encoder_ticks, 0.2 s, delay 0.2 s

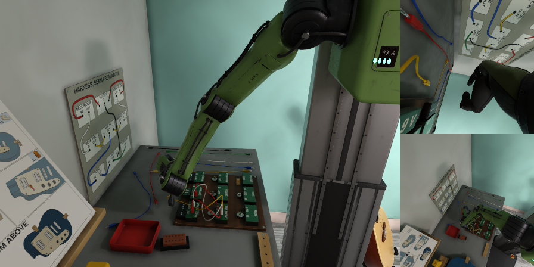R joints -30 40 58 -101 77, -110 -579 902, -94 13 -32, -21 -96 21, 10, tips 18 29 106, 18 64 108, 7 44 74, -10 40 66. Torso joints 883. Base. Camera 725 -216 1412, -88 -27 -38, -29 96 -2
1701,2504,2709,894,2925,10,18,29,106,18,64,108,7,44,74,-10,40,66,883,0,0,2048

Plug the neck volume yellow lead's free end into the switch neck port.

1775,2478,2573,1005,2928,12,18,28,106,18,65,108,6,44,74,-10,40,66,883,0,0,2048
